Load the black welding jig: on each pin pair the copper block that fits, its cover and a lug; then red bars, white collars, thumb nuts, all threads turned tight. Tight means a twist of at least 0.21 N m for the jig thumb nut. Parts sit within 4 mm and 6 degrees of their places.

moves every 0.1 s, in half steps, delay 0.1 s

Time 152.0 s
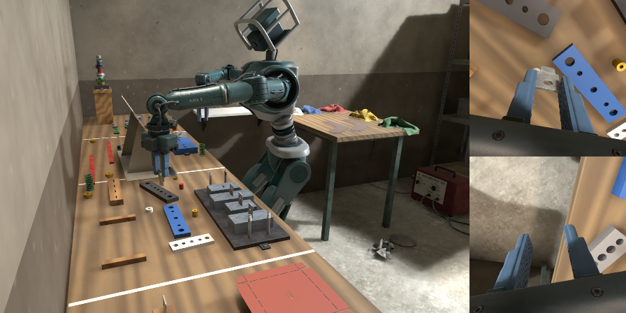C517 R459594716501600500427500432036e492537783 L443595504501600499582499443025e514531527

B516481537
B521474549
B526470557
B528467563
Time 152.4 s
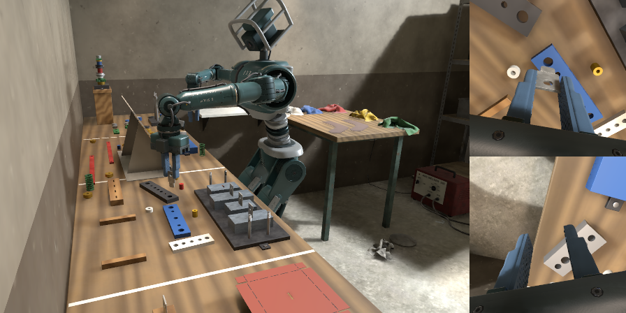C517 R445594713501600500435500424036e474537784 L453595500501600499588499453025e520531531

B530466566
B529467566
B528469562
B525472555
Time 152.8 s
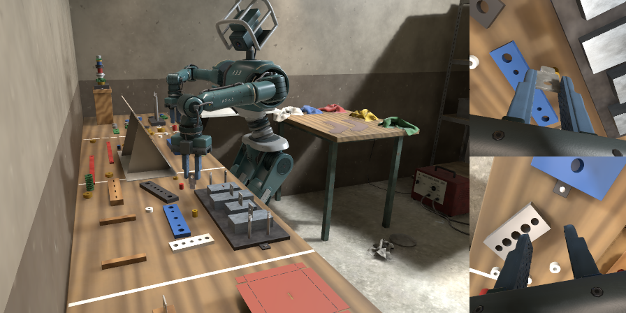C517 R422595705501600500451500413036e438537780 L470595497501600499596499471025e530531540

B520476546
B515482535
B509489522
hold
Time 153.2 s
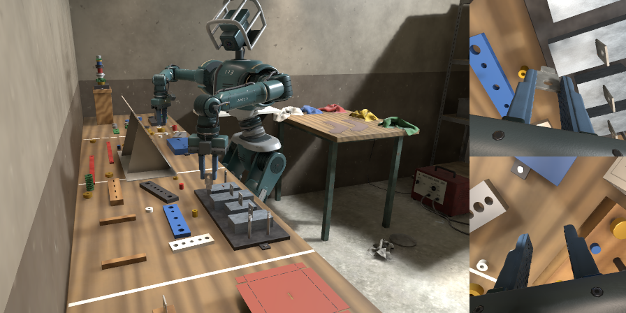C517 R407595697501600500462501407036e409537771 L482595497501600499599499483025e536531548

L501500498
hold
hold
hold
